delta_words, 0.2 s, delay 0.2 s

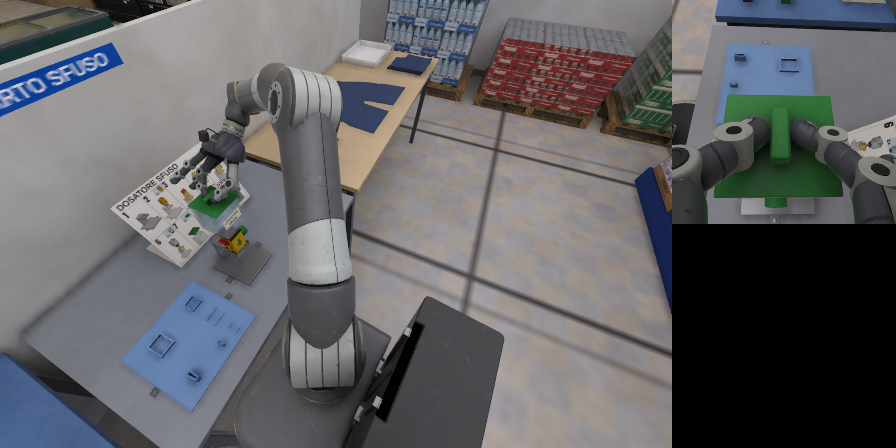R -353 546 540, -37 63 -68, -88 -1 47, 15, tips 0 -23 175, 30 103 173, 0 15 178, -30 94 176. Camera 908, 0 79 62, 100 0 0

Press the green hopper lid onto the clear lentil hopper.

R right 8 up 54 away 17 tipaway 0 open 19t500494501i500517487m500512500r500521488
